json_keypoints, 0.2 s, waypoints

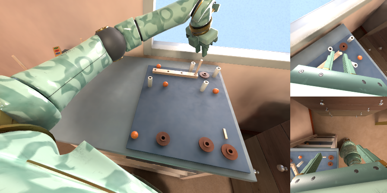R 390 -362 257, 0 0 -100, -84 -54 0, 110. L 705 57 155, 42 -25 -87, -51 -86 0, 27. Base. Head 30 52. Camera 171 37 433, 53 31 -79, 50 -87 0
{"right": {"points": [390.0, -362.7, 377.2, 444.5, -327.2, 257.2, 335.3, -397.6, 257.1]}, "left": {"points": [654.2, 87.5, 259.0, 692.9, 36.9, 154.6, 716.7, 77.4, 154.4]}, "base": [0.0, 0.0, 0.000], "head": [0.524, 0.906]}

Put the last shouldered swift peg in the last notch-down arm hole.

{"right": {"points": [389.7, -362.7, 377.3, 444.3, -326.9, 257.4, 335.0, -397.3, 257.2]}, "left": {"points": [662.7, 79.1, 246.7, 701.2, 27.3, 142.8, 726.0, 67.1, 142.8]}, "base": [0.0, 0.1, 0.000]}
